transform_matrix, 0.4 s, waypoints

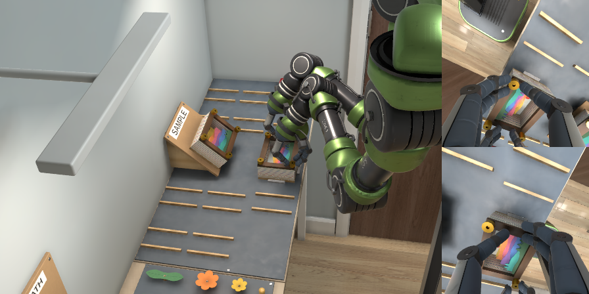R 378 -367 72, 1 0 -100, -90 -43 -1, 19, tips 0 -18 145, 12 18 146, -12 18 146. L 331 -237 82, 1 0 -100, 91 42 1, 14, tips 0 16 144, 12 -15 146, -12 -16 145. Base. Camera 158 946 1128, 24 -74 -63, -97 -24 -8
right matrix: 0.431 -0.902 0.010 0.378 -0.902 -0.431 0.003 -0.367 0.001 -0.010 -1.000 0.072; gripper: 0.019; thumb: 0.000 -0.018 0.145; index: 0.012 0.018 0.146; middle: -0.012 0.018 0.146
left matrix: -0.417 0.909 0.006 0.331 0.909 0.417 0.002 -0.237 0.000 0.006 -1.000 0.082; gripper: 0.014; thumb: 0.000 0.016 0.144; index: 0.012 -0.015 0.146; middle: -0.012 -0.016 0.145
base: 0.000 0.000 0.000

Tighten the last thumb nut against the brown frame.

right matrix: 0.432 -0.902 0.004 0.377 -0.902 -0.432 0.003 -0.367 -0.001 -0.005 -1.000 0.068; gripper: 0.020; thumb: 0.000 -0.019 0.145; middle: -0.012 0.019 0.147
left matrix: -0.417 0.909 0.006 0.332 0.909 0.417 0.001 -0.238 -0.001 0.006 -1.000 0.075; gripper: 0.020; thumb: 0.000 0.020 0.146; index: 0.012 -0.019 0.147; middle: -0.012 -0.018 0.147
